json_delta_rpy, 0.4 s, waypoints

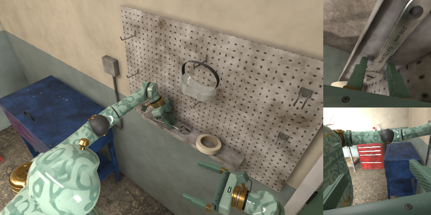R 369 -161 1305, -18 98 -9, 98 19 11, 110. L 671 154 1129, 16 -52 -84, 96 28 1, 34. Camera -2 -331 1939, 59 48 -65, 63 -78 0

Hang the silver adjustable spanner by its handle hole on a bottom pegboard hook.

{"right": {"position": {"x": 0.0, "y": 0.1, "z": 0.0}}, "left": {"position": {"x": -0.5, "y": 0.3, "z": -9.3}}}
